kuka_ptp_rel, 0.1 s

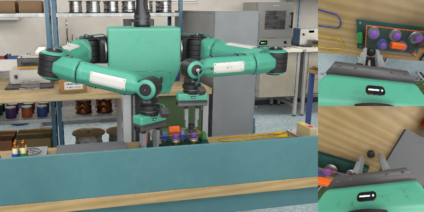R joints 89 20 -99 83 -90 80 -150, 638 -46 40, 0 0 -100, 56 -83 0, 44. L joints 86 40 -90 118 85 -89 77, 491 131 78, 1 0 -100, -2 -100 0, 25. Torso joints 641. Base. Camera 1965 -222 500, -96 15 -23, 15 99 0

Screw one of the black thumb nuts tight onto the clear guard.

R: PTP_REL {A1 0.01, A2 0.02, A3 0.00, A4 0.05, A5 -0.01, A6 0.00, A7 0.03}
L: PTP_REL {A1 0.03, A2 -0.04, A3 -0.04, A4 0.08, A5 -0.11, A6 -0.07, A7 -11.51}
L: GRIP(0.0)
